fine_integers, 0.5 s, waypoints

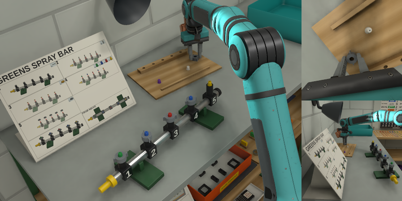R 919 -279 27, 0 0 -100, 24 97 0, 31. Base. Camera -133 446 782, 72 -33 -61, -49 -87 -10
91898,-27928,2658,-3871,-31158,-27,3099,0,0,0

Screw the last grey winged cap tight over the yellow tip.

87286,-25620,7159,-2414,-31293,-45,2632,-8,9,0
